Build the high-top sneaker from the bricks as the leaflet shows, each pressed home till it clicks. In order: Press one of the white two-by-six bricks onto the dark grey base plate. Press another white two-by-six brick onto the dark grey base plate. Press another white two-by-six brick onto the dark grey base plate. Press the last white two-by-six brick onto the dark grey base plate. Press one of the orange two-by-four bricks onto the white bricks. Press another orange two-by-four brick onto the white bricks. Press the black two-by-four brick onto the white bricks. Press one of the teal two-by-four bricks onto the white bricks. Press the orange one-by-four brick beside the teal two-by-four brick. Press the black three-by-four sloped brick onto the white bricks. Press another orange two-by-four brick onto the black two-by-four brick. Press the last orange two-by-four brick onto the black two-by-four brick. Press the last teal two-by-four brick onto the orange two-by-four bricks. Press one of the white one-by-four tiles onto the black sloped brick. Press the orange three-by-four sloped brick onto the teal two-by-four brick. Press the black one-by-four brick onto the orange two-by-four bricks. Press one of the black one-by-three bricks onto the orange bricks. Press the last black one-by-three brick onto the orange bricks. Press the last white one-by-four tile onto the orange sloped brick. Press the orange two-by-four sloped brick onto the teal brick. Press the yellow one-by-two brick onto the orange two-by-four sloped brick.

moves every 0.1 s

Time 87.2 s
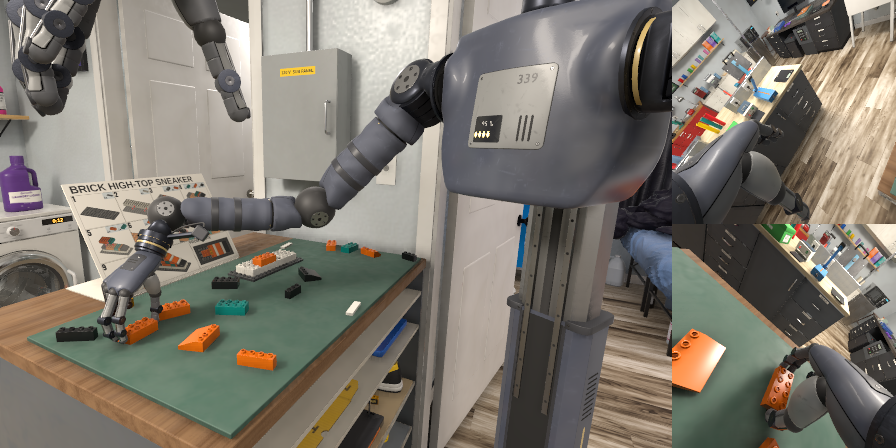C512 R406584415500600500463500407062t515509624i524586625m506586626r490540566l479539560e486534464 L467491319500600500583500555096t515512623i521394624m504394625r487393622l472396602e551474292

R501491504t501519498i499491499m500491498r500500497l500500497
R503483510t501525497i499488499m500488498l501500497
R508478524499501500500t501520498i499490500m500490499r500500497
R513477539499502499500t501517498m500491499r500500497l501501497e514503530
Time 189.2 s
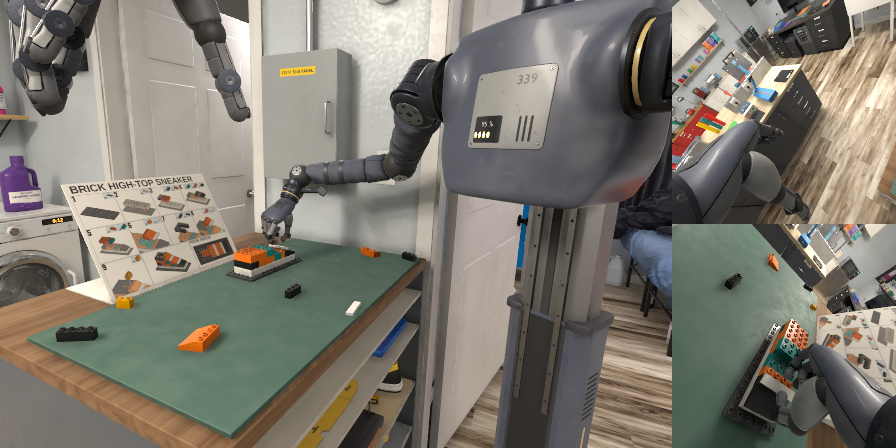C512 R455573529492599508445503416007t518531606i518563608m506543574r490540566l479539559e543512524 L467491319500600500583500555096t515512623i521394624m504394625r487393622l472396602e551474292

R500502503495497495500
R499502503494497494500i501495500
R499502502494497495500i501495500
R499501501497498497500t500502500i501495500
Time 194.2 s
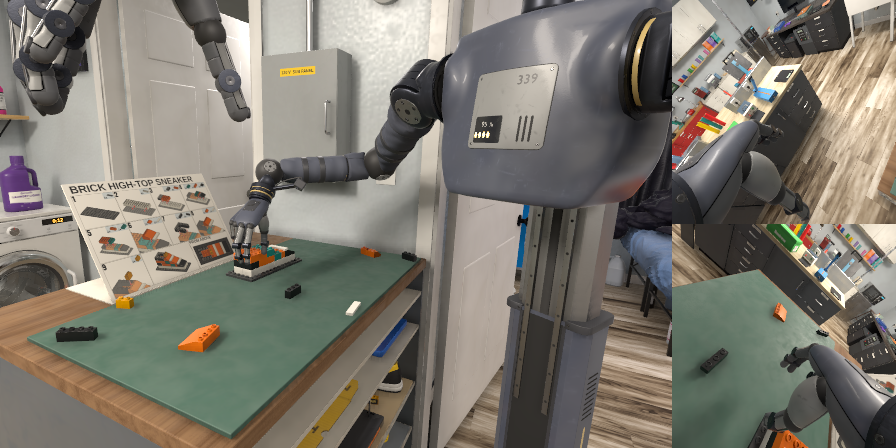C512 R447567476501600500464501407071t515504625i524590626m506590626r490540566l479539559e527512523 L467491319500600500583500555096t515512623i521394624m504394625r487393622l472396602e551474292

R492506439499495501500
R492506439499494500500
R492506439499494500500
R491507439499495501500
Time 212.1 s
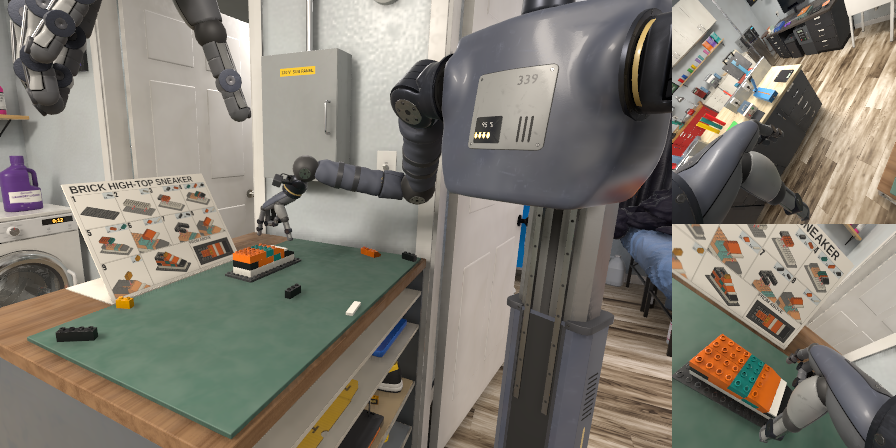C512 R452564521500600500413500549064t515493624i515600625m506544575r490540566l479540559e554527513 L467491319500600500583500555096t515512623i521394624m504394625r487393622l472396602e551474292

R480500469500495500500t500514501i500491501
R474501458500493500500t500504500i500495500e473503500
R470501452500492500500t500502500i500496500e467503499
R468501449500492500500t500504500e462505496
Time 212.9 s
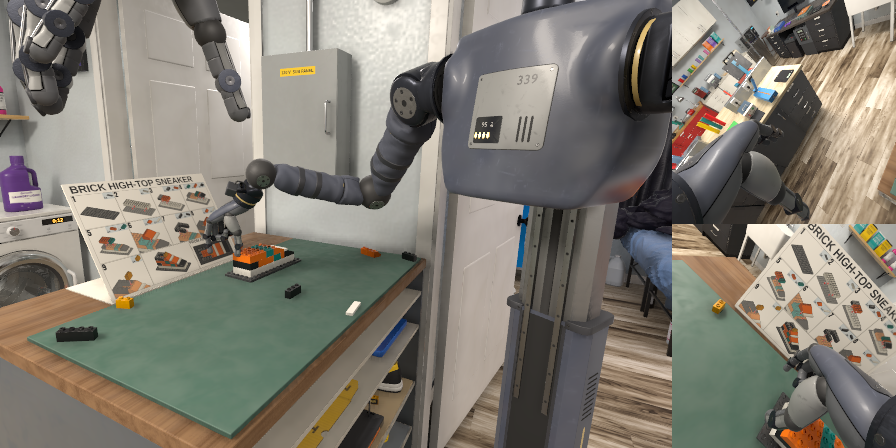C512 R425566481500600500404500528044t515506625i515588625m506544573r490540566l479539559e524530508 L467491319500600500583500555096t515512623i521394624m504394625r487393622l472396602e551474292

R468504448500492501500i500503500
R468504448500492500500
R468505447500491500500
R468506447499491500500
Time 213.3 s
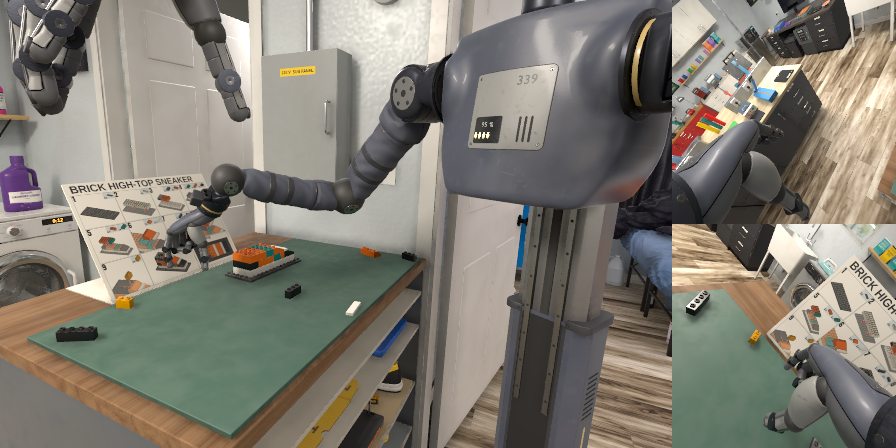C512 R411568458500600501401500515048t515504625i515590626m506544574r490540566l479539559e505532497 L467491319500600500583500555096t515512623i521394624m504394625r487393622l472396602e551474292

R468507448499491501500
R468507448499491501500
R468508447499492500500
R468508447499492501500
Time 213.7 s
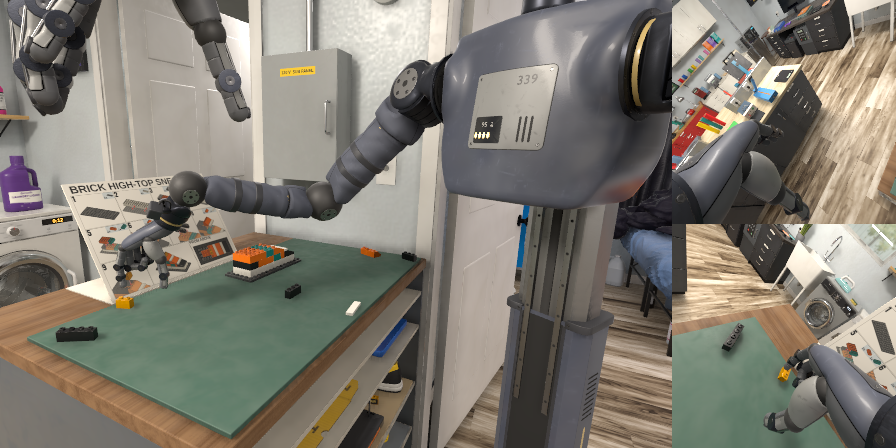C512 R396571436501600500400501503048t515504625i515590626m506544574r490540566l479539559e490533479 L467491319500600500583500555096t515512623i521394624m504394625r487393622l472396602e551474292

R469509448500492501500
R471509451500492501500
R475507457499493501500
R480506465499494500500
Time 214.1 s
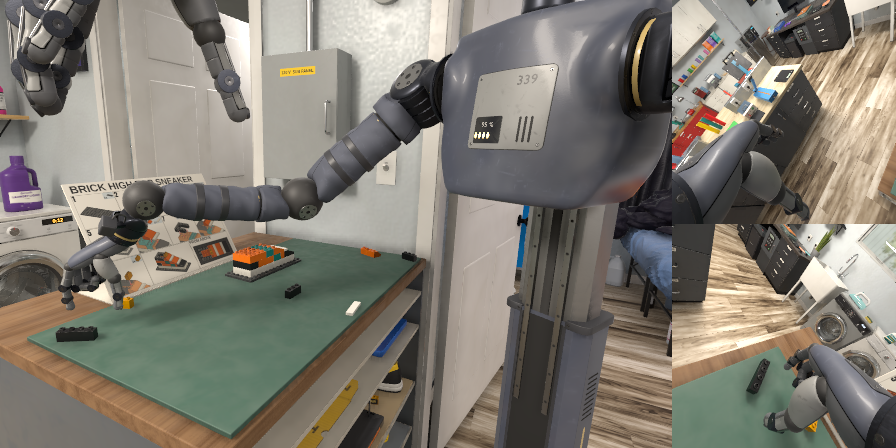C512 R384574416500600501400500492048t515504625i515590626m506544574r490540566l479539559e479529459 L467491318500600500583500555096t515512623i521394624m504394625r487393622l472396602e551474292

R486505475500496500500
R491505484500497501500
R496505492
R499505497
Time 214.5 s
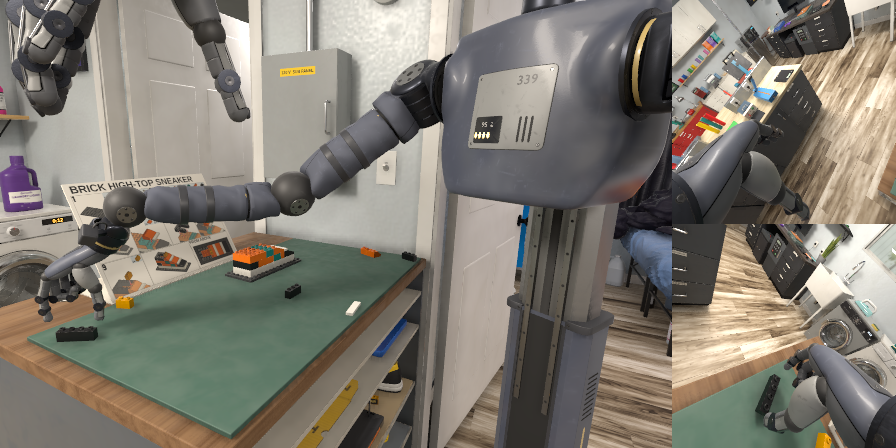C512 R380576410500600501401500488048t515504625i515590626m506544574r490540566l479539559e476525450 L467491318500600500583500555096t515512623i521394624m504394625r487393622l472396602e551474292

hold
hold
hold
R502508500499500500500
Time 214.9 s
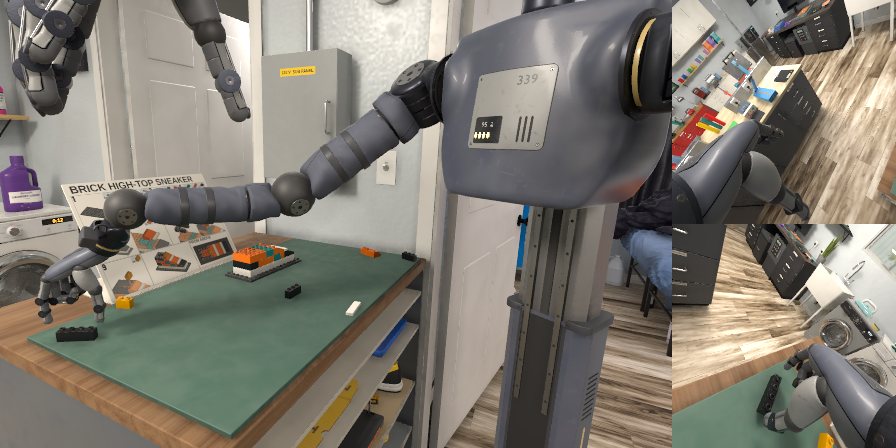C512 R380577410499600500401499488048t515504625i515590626m506544574r490540566l479539559e476525450 L467491319500600500583500555096t515512623i521394624m504394625r487393622l472396602e551474292

R503516500
R503517500499500499500
R501511500t500503500i500497500
R500506500i500496500
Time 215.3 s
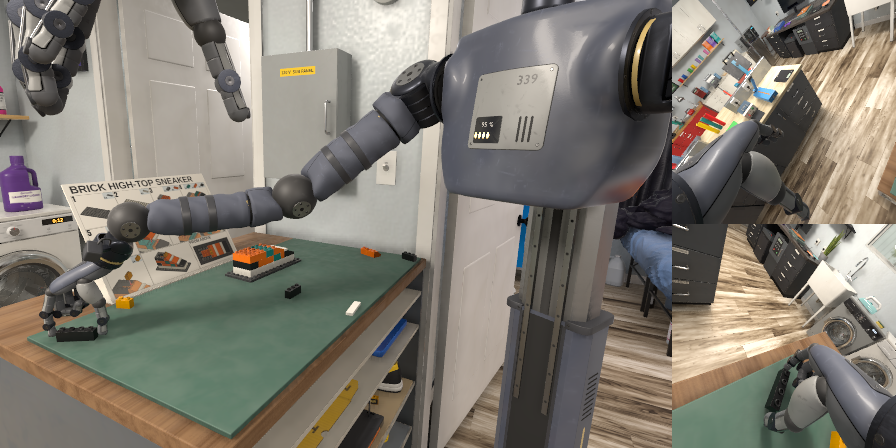C512 R381584410500600499401500488046t515505625i515588626m506544574r490540566l479539559e477526449 L467491319500600500583500555096t515512623i521394624m504394625r487393622l472396602e551474292

R500503499t500503500i500496500
Rt500503500i500496500
R501498500t500503500
R503492504500501500500t500503500
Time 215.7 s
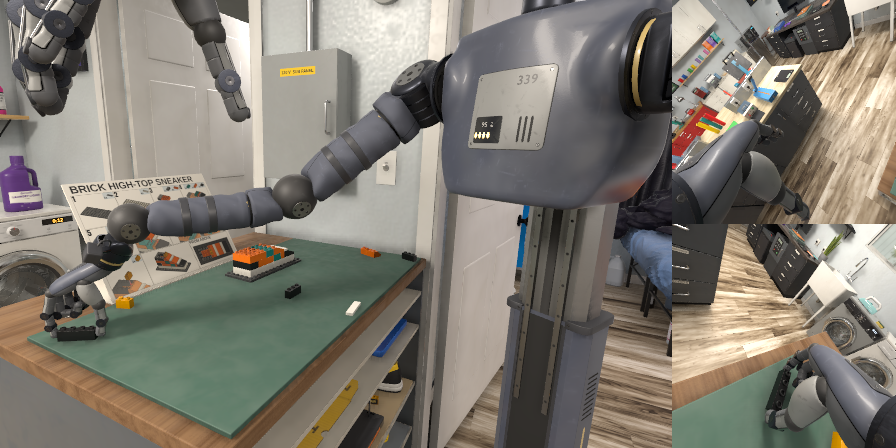C512 R381583410500600499401500488042t515508625i515585626m506544574r490540566l479539559e477526449 L467491318500600500583500555096t515512623i521394624m504394625r487393622l472396602e551474292

R506484510501502500500t501512499i501488499m500500499r500500499l500501499
R513478522501504501500t501525497i502474496m500500497r500500497l501500498
R521475533501507501500t502531495i503468494l501500497
R528480543501509500500t501524497i502475496m500500497r500500497l501501497
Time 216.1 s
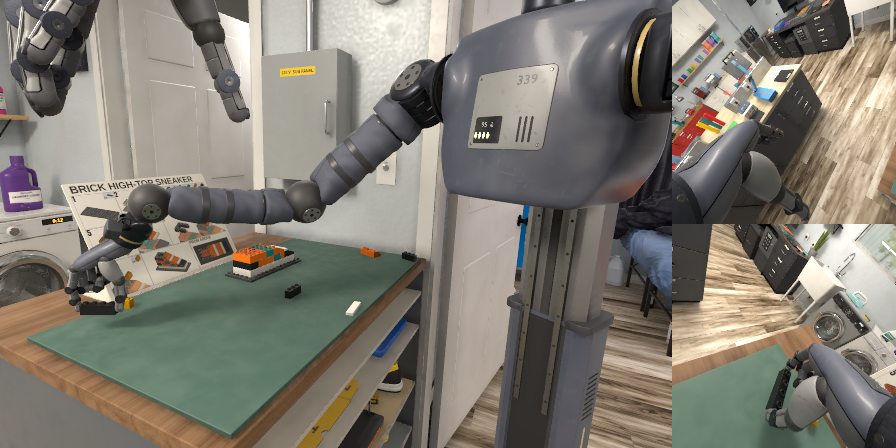C512 R388574421499600501400499496038t515510625i515582625m506544572r490540563l479539557e481530460 L467491318500600500583500555096t515512623i521394624m504394625r487393622l472396602e551474292

R531487549502511500500t501520498i502480498m500500497r500500497l501501497
R533492551502511500500t501514499i501486499m500500497r500500497e525506548
R533492551502511500500t501511499i501489499m500500497r500500497l500500498
R533492552502511500500t500508499i500492499m500500497r500500497l500500498
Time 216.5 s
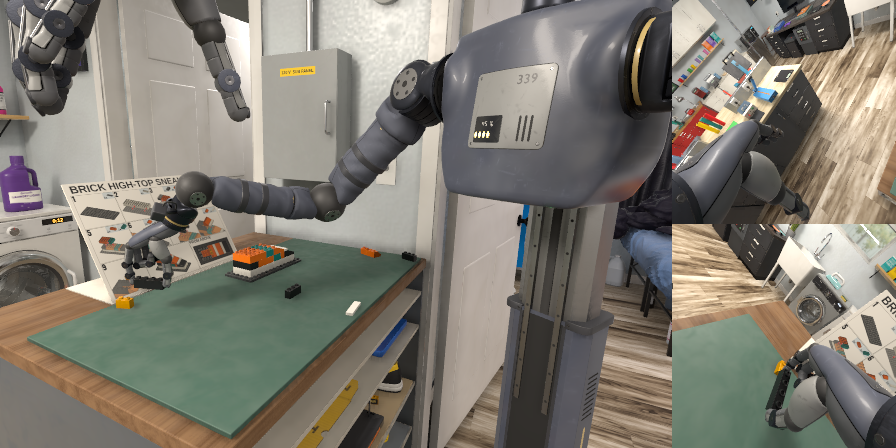C512 R402570443498600503401498513039t515509624i515583625m506544568r490540560l479540554e493534481 L467491319500600500583500555096t515512623i521394624m504394625r487393622l472396602e551474292

R533492552502512500500t500507500i500493500m500500497l500500498
R533492552502512500500t500506500i500494500r500501499l500501499
R533492552502511499500t500505500i500495500r500502500l500501500
R533492552502511499500m500500501r500501501l500500501
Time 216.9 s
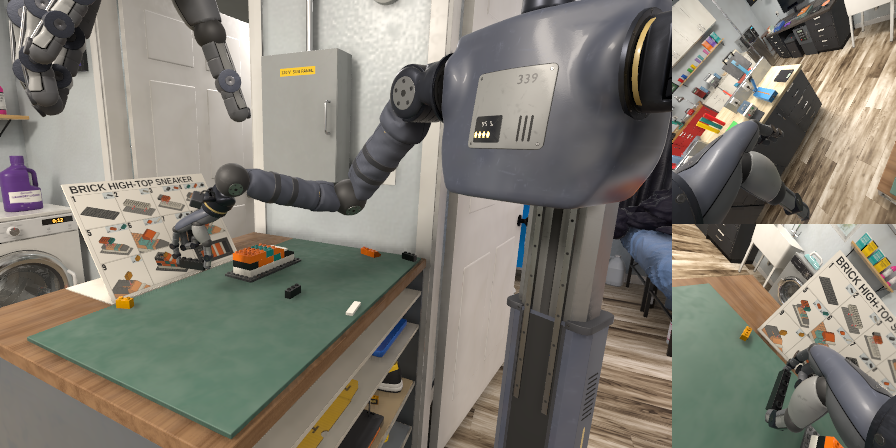C512 R417566465498600506404497529040t515508624i515583625m506544566r490541559l479541553e506533497 L467491319500600500583500555096t515512623i521394624m504394625r487393622l472396602e551474292

R532492551503511500500t501507500i501493500
R532492550503511500500t500508500i501492500r499500500
R530492548502511499500m500500499r499501499l500501499
R526494542502510499500
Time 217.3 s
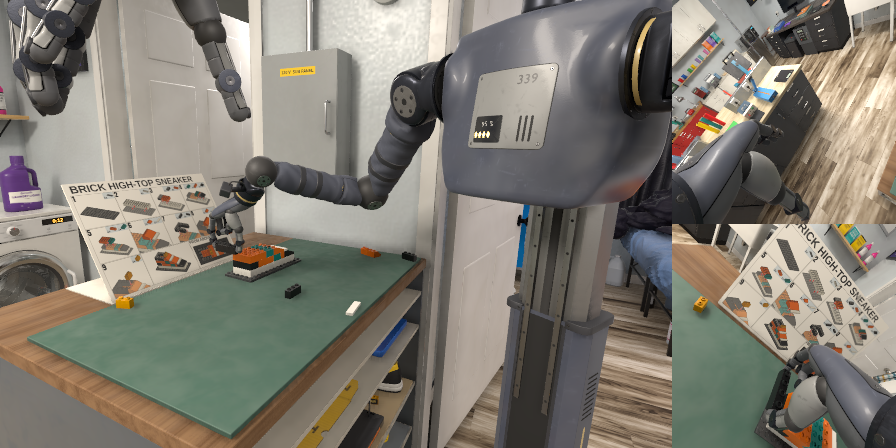C512 R430562486499600509410495544040t515509624i515583626m506544566r490542559l478541553e522530507 L467491319500600500583500555096t515512623i521394624m504394625r487393622l472396602e551474292

R521496534502508499500t500509500i500491500m500501498r500501499e523495512
R515497524502505499500i501490499r500501499
R509498515501503500500t501510499m500501498r500501498l500500499
R505502508t501511499i501489499
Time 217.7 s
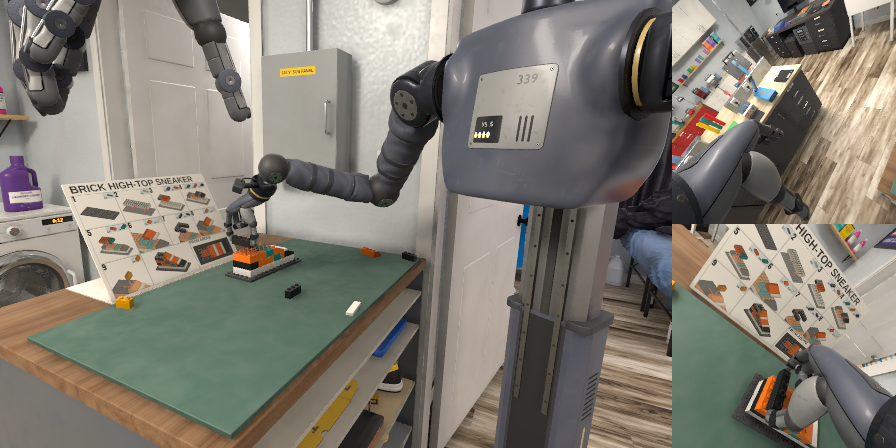C512 R436561495500599511414495550040t515508624i515582625m506545564r490543557l478541552e530529511 L467491319500600500583500555096t515512623i521394624m504394625r487393622l472396602e551474292

R502504502i501490499
R500503500t500508500i500492500
Rt500506500i500494500m500500501l501500500
Rt500505500i500495500m500499502r500499502l501500501
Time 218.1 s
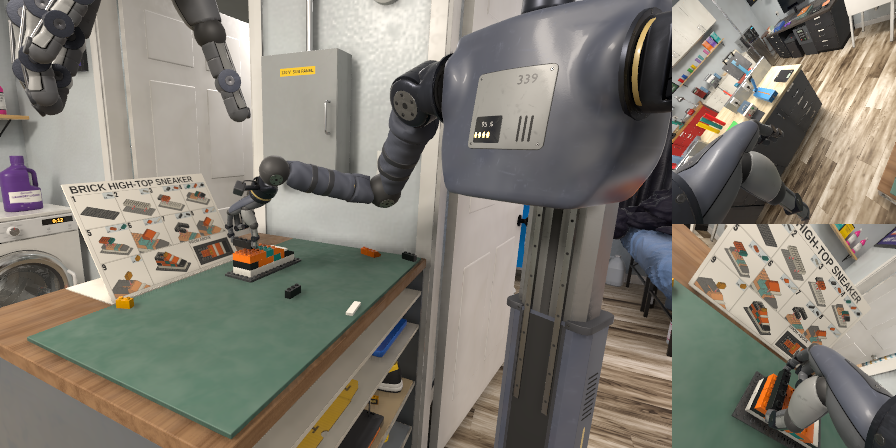C512 R437562495500599511414495550041t515508624i515583626m506545564r490543557l478541552e531529511 L467491319500600500583500555096t515512623i521394624m504394625r487393622l472396602e551474292

Rt500504500i500496500m500499503r500499503l501499502
R500501500500501499500t500506500i500495500m500499503
R499505500501502499500t500507500i500494500
R497509500501503500500t501508500i501492500
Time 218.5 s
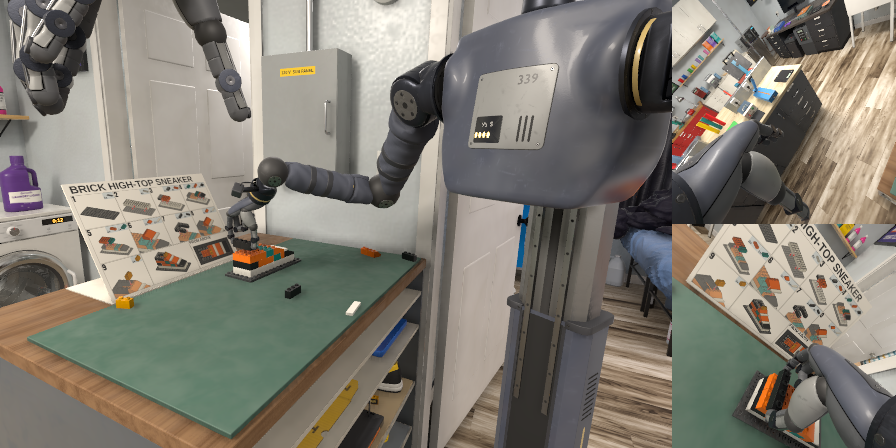C512 R436564495502599512415495552040t515509624i515583626m506544567r490542559l479540554e530530510 L467491319500600500583500555096t515512623i521394624m504394625r487393622l472396602e551474292

R498510500501502500500t501509500i501491499m500500499r500500499l500501499
R499508500m500501498
R500505501r500501498
R500502502t500508500i501493500
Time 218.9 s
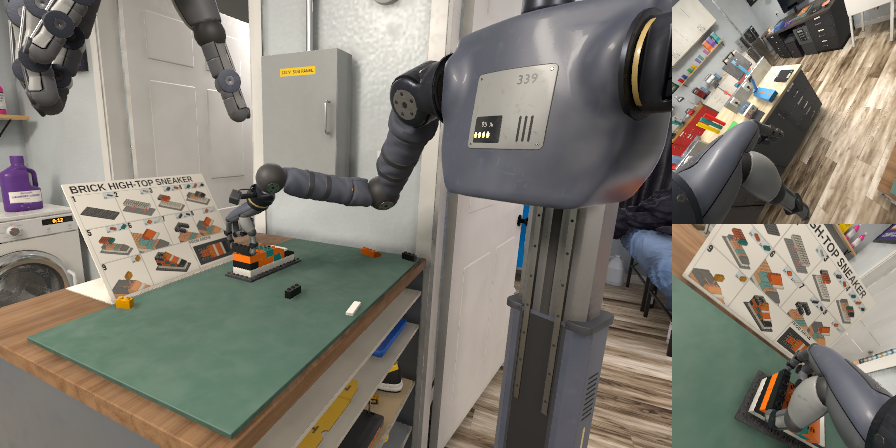C512 R436567495502599512415495553040t515508624i515582625m506545565r490542558l478541553e530531509 L467491319500600500583500555096t515512623i521394624m504394625r487393622l472396602e551474292

R500500503t500506500i501494500
R499500503499500500500t500509500i501492500m500499501r500499501l501499501
R499500503496500500500t500519498i501482498
R500500503493500501500t501531495i502471494
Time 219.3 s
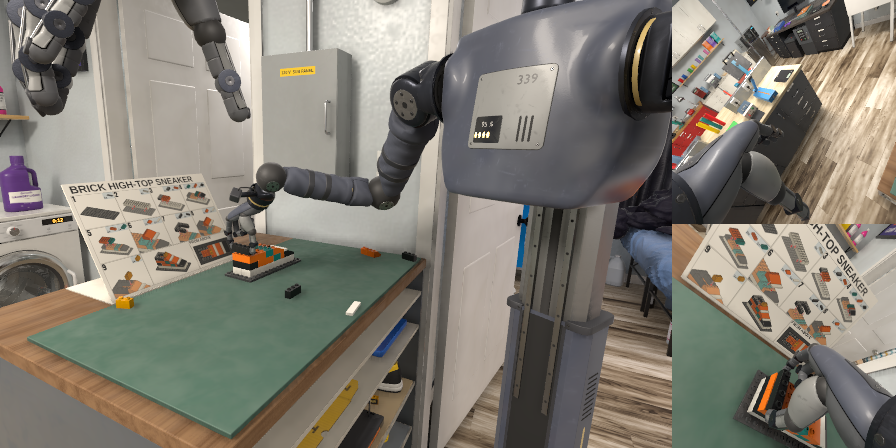C512 R435567496502600508415497553039t515509624i515582625m506544566r490542559l479540553e530531509 L467491319500600500583500555096t515512623i521394624m504394625r487393622l472396602e551474292

R501501502492500501500t502537493i503466492m500501499r500501499l500501499
R501502501493500500500t502535493i503467492m500501498r500501498
R501505501t502531494i503470493l500501498
R501509500t502528496i503472495m500500498r500501498
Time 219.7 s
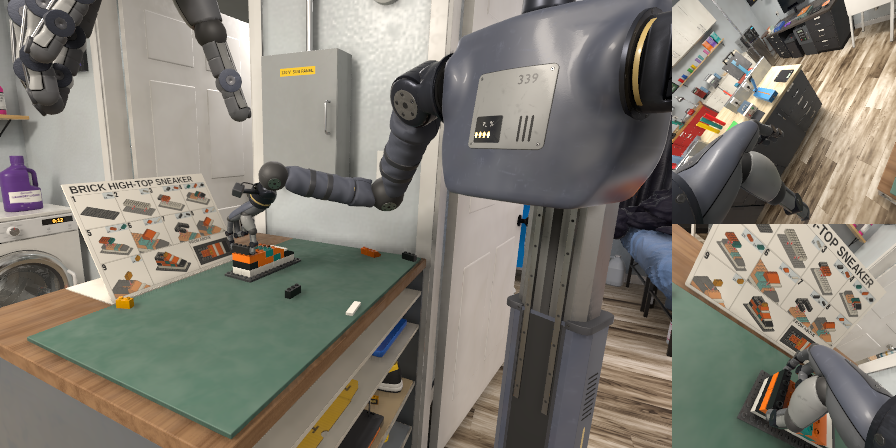C512 R435568497501600500415500553038t514510624i514582625m506545564r490543557l478541552e532532509 L467491318500600500583500555096t515512623i521394624m504394625r487393622l472396602e551474292

R501511500t502525496i503475496
R501513500t502522497i502478497
R501512500t502519498i502481498
Rt502518498i502483498
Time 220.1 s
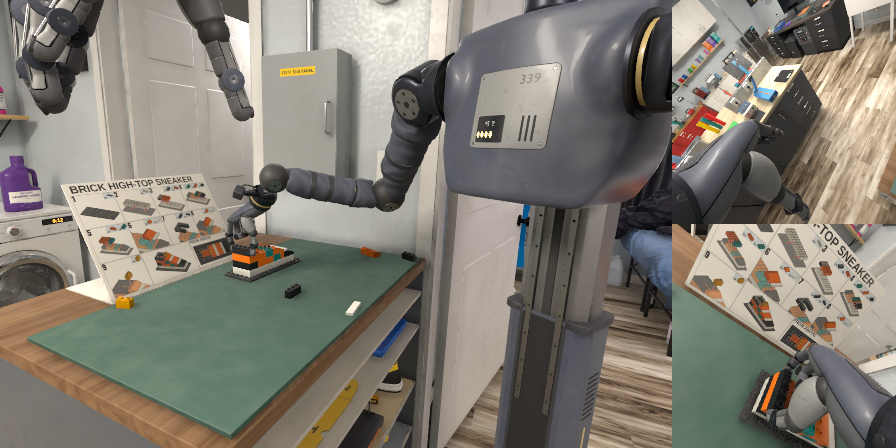C512 R435569497500600501415500553039t514509624i514582625m506545563r490543556l478541551e532532508 L468491318500600500583500555096t515512623i521394624m504394625r487393622l472396602e551474292

R501506501t502517499
R501500501t501513499i501487499
R501499500t500504500i500495500
R501499500t499499500i499501500
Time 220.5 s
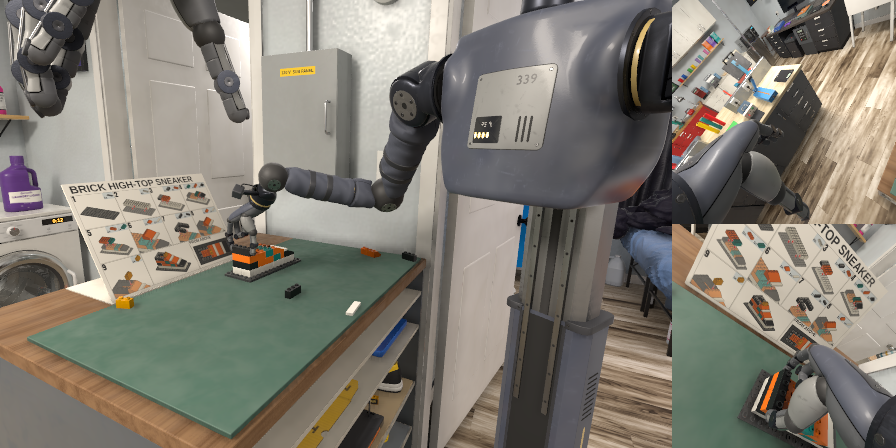C512 R435568497501600500415501553040t515509624i515583625m506545563r490543556l478541551e533532509 L467491319500600500583500555096t515512623i521394624m504394625r487393622l472396602e551474292

R501498500t500498500i500502500
R501496500t500497500i500503500
R500491500t500496500i500504500e498495504
R499486500i500505500m500499505r500498503l500499502
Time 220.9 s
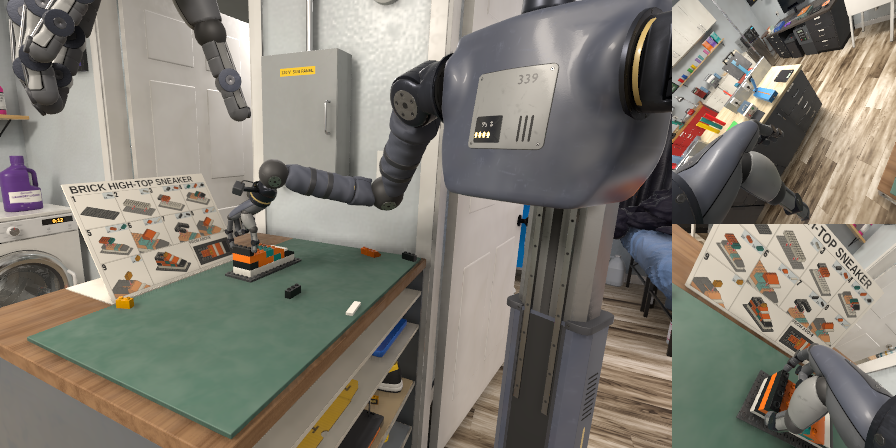C512 R436566497501600500415501553046t515505624i514587625m506545563r490543556l478541551e532531509 L467491319500600500583500555096t515512623i521394624m504394625r487393622l472396602e551474292

R500485500t500498500i500503500m500500506r500499503l501498505
R500487499m500500506r500498507l500499504
R500492499t500501500m500500506r500500504
R500497500m500499505r500500504l500500502
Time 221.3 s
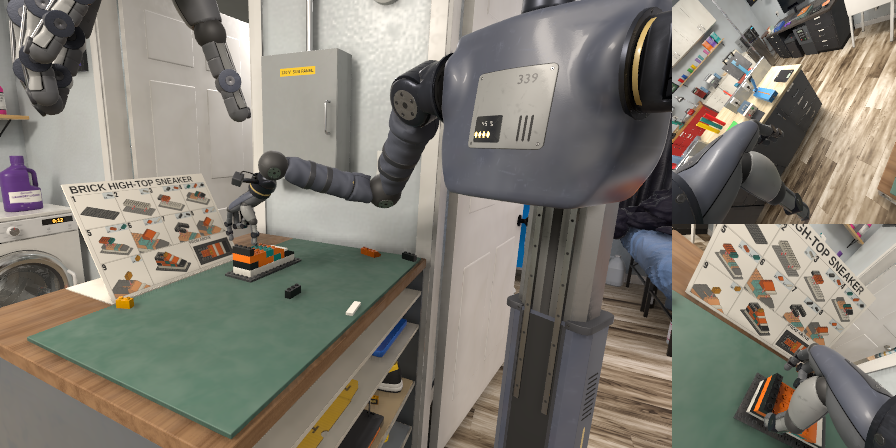C512 R436561497501600500415501553048t514504624i514589625m506544571r490541562l478540556e531530510 L467491319500600500583500555096t515512623i521394624m504394625r487393622l472396602e551474292

Rr500500502
Rm500500502r500500502
Ri501500500l500500502
Rt501498501i502502501m500500505r500499502
Rt501493501i504508501m499505523
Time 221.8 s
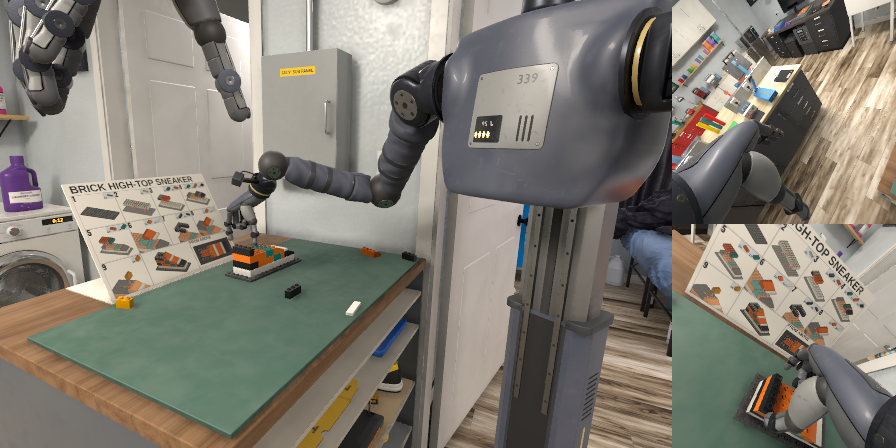C512 R436561497501600500415501553049t515503625i516591626m506543577r490541565l478540558e531530510 L467491319500600500583500555096t515512623i521394624m504394625r487393622l472396602e551474292

Rt500487500i506513500m499522542l501499501
Rt500486498i506513498m500554544
Ri505508498m501553528
Ri503503499m501541509
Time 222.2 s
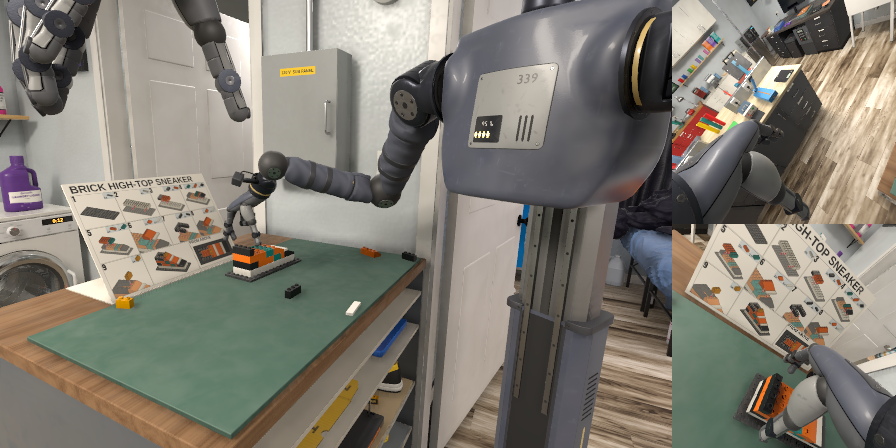C512 R436561497501600500415501553094t515489623i522602625m506594626r490540566l479539559e531530510 L467491319500600500583500555096t515512623i521394624m504394625r487393622l472396602e551474292

Rm501519500
hold
hold
hold
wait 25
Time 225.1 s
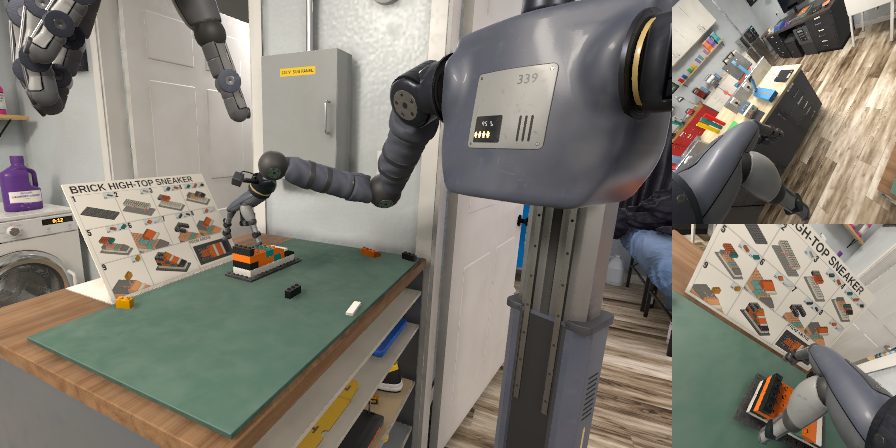C512 R436561497501600500415501553096t515488623i523604625m506606625r490540566l479539559e531530510 L467491319500600500583500555096t515512623i521394624m504394625r487393622l472396602e551474292

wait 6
R502498498t500513501i500492500m500491500
R505498496t500517501i500488500m500487500
R509497493t500516501i500489500m500488500
R513497490500499500500t500513500i500489500m500488500
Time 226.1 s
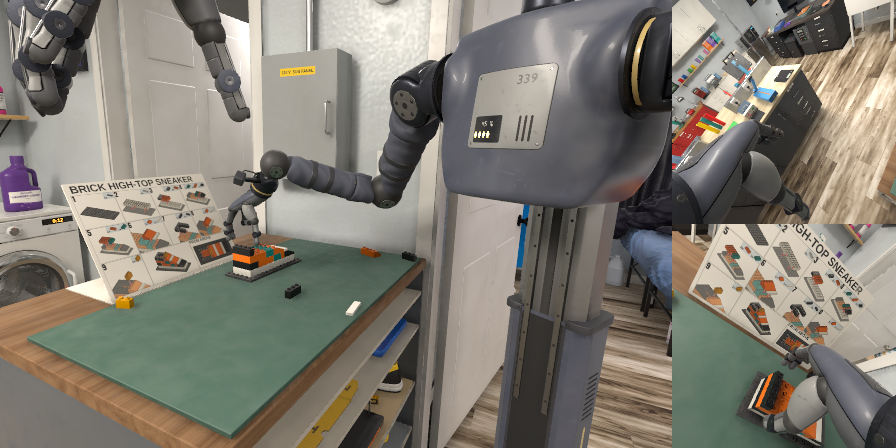C512 R438560495501600500415501553075t515503624i523593625m506595625r490540566l479539559e532530510 L467491319500600500583500555096t515512623i521394624m504394625r487393622l472396602e551474292

R517498487t500514500i500487500m500488500
R520499485500499500500t500514500i500488500m500488500
R523499482500498500500t500512500i500489500m500488500e516502500
R525500480t500509500i500488500m500488500e517502500
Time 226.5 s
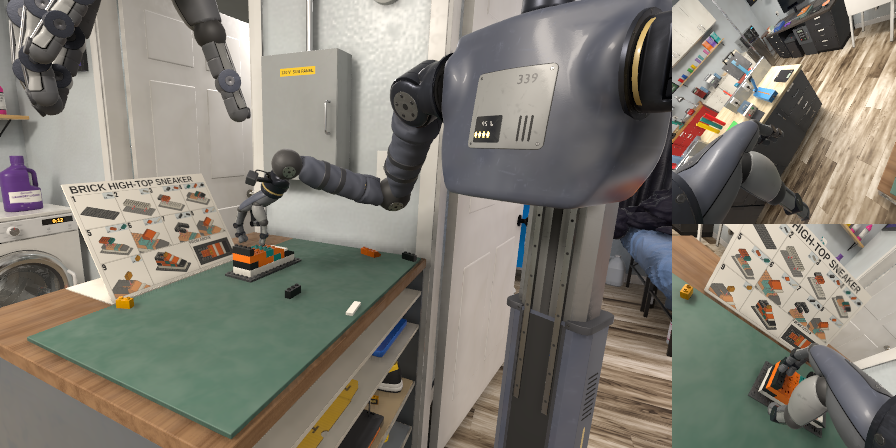C512 R446560488501600501414500551046t515519624i523579625m506581625r490540566l479539559e538531510 L467491319500600500583500555096t515512623i521394624m504394625r487393622l472396602e551474292

R526503480500498500500t500508500i500488500m500488500e518503498
R526506480t500507500i500495500m500489500e519504496
R524511481499498500500t500502500i500495500m500495500e520504495
R523515481t500503500m500496500e520504494
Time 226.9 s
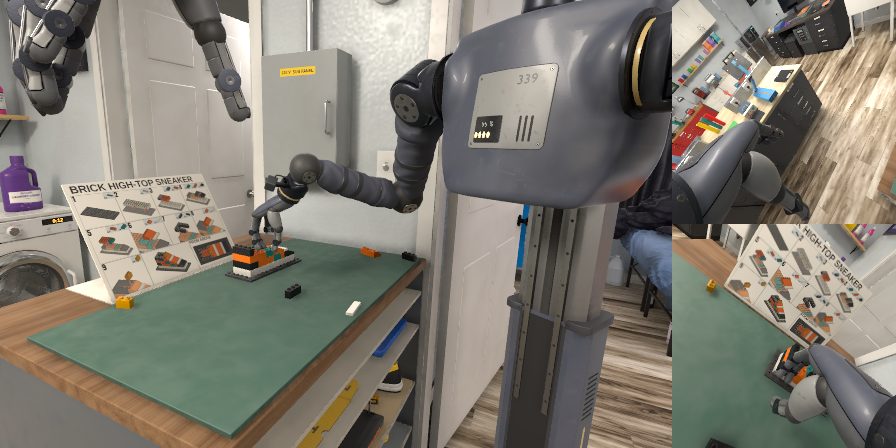C512 R457562479500600500413500549026t515527624i523569626m506567625r490540566l479539559e546533508 L467491319500600500583500555096t515512623i521394624m504394625r487393622l472396602e551474292

R521517482500499500500t501506498i500494499m500497499r500500499
R520517484500499500500t500502500i500499500m500498500r499500500
R519516486500498500500t500506499i500496499m500497499r500500499
R517514487t499498501i500501501m500500501r500500501
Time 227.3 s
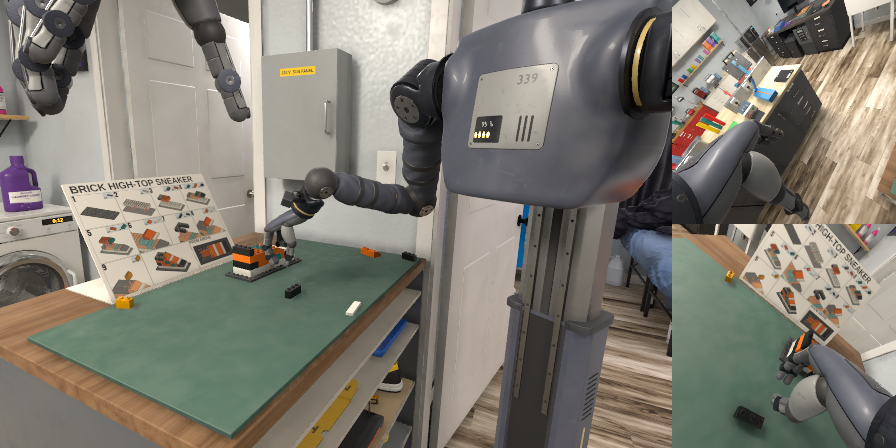C512 R466570472500600500412500547020t515530624i523565625m506565625r490540566l479539559e555534505 L467491319500600500583500555096t515512623i521394624m504394625r487393622l472396602e551474292

R514512489i500501500
R512510490499499500500
R510509492t500498500
R508507494
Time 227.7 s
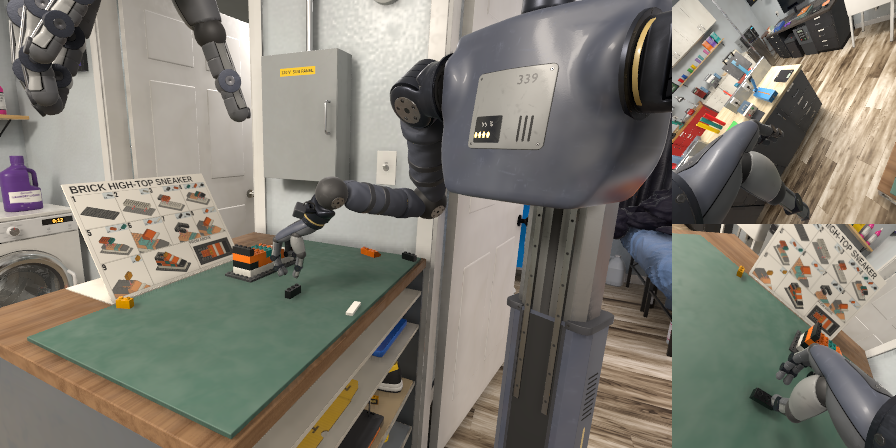C512 R471574468500600500411500546022t515529624i523565625m506565626r490540566l479539559e560535502 L467491319500600500583500555096t515512623i521394624m504394625r487393622l472396602e551474292

R506505495
R504503497
R502504499
R500505500
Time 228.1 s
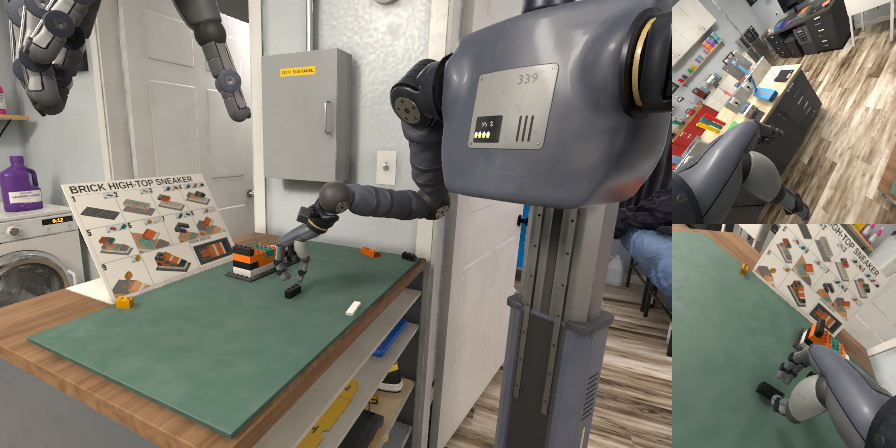C512 R473576466500600500411500546022t515528624i523565625m506565626r490540566l479539559e562536501 L467491319500600500583500555096t515512623i521394624m504394625r487393622l472396602e551474292

hold
R500501500
Re498498503
hold
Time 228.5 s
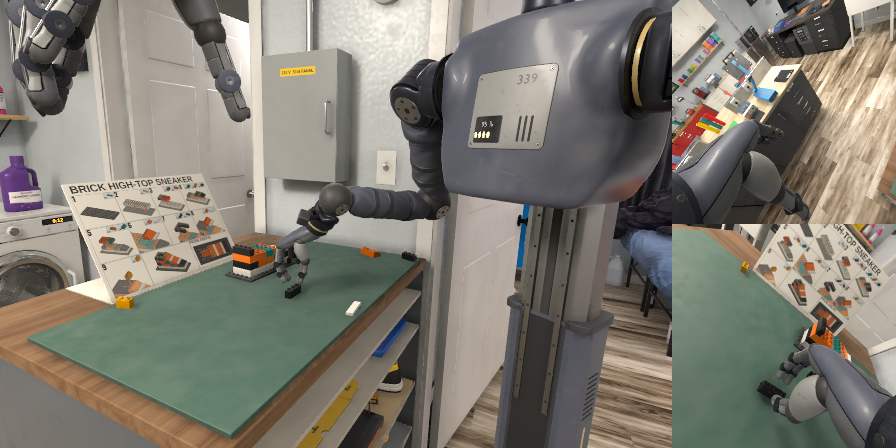C512 R473577466500600500411500546022t515528624i523565625m506565626r490540566l479539559e562535501 L467491319500600500583500555096t515512623i521394624m504394625r487393622l472396602e551474292

hold
R500507500500499500500
R501513500
R501514501501499500500
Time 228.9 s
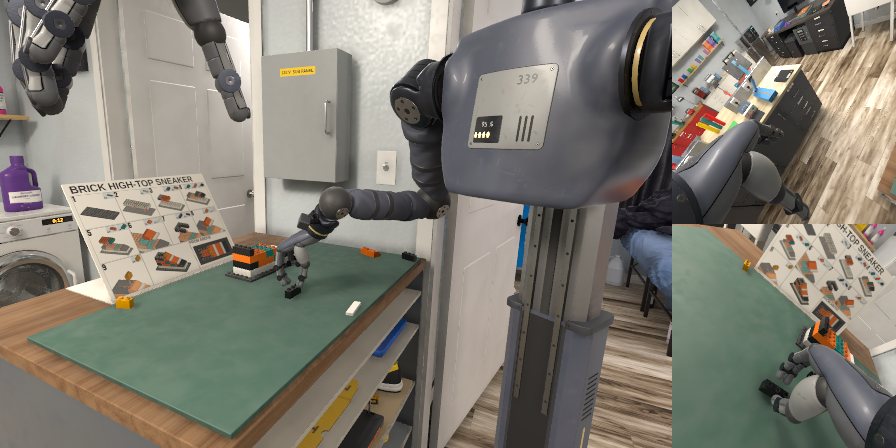C512 R473580466500600500411500545022t515528624i523565625m506565626r490540566l479539559e562535501 L467491319500600500583500555096t515512623i521394624m504394625r487393622l472396602e551474292

R500512500t500504500i500497500m500495499
R500507500500500500500t500505500i500496500
Ri500496500m500495500
Rt500504500i500496500
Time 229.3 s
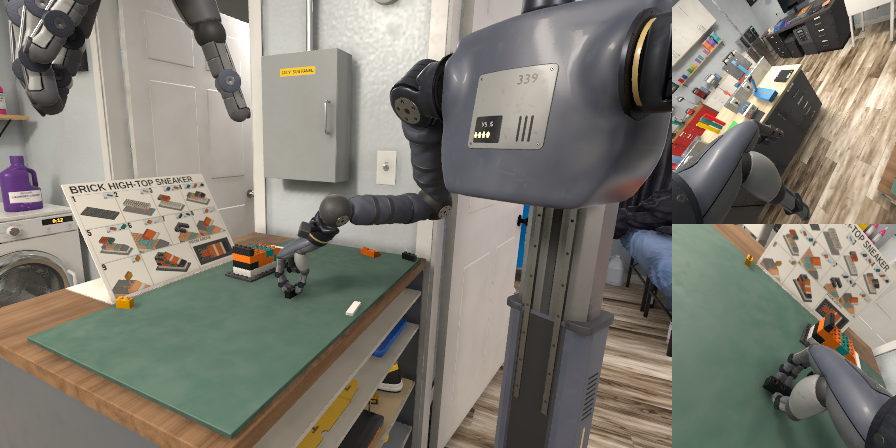C512 R473583466500600500411500545015t515532624i523562625m506561625r490540566l479539559e563536501 L467491319500600500583500555096t515512623i521394624m504394625r487393622l472396602e551474292

R500500500t501513496i499494498m500494497r500500498l500501499
Rt503527489i498488495m499488493r500500497l500500498
Rt504531486i498486494m499485492l501500497
Rt503526488i498488495m499487494r500500497l501500497
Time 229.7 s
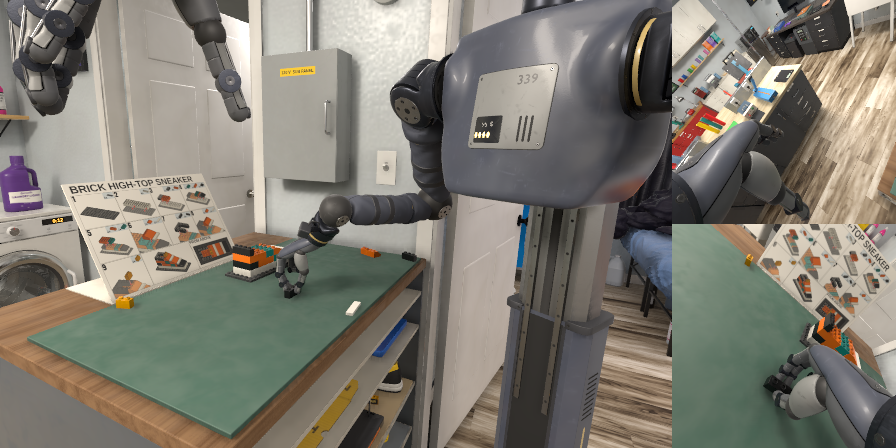C512 R473583466500600500411500545010t515535624i523560625m506559624r490540564l479539557e563536501 L467491319500600500583500555096t515512623i521394624m504394625r487393622l472396602e551474292

R500499500t503526489i498487495r500500497
R498493503500500501500t502524490i498488496r500500497l501500498
R495486508t502522491m499488495r500500497l500500498
R488477517500501502500t502521492i499489496r500500497l500500498
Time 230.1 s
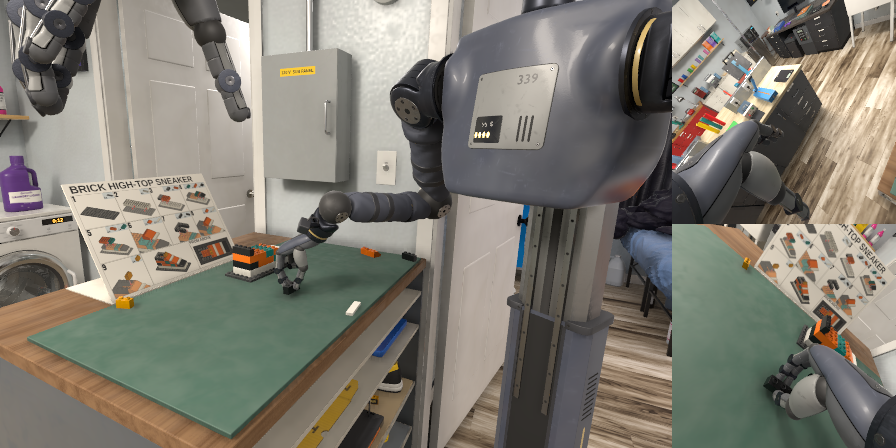C512 R472580468499600500411499545010t515535623i523560625m506560625r490540561l479539555e562535502 L467491318500600500583500555096t515512623i521394624m504394625r487393622l472396602e551474292

R481471526500502504500t502519493i499490497m499489496l500500498e491489516
R475471534501502506500t501518494m500490496r500501497l500501498e490486518
R471473539501502506500t501517494i499492497m500491496e490486517
R470474540500502506500t501515494m500492496e490488514
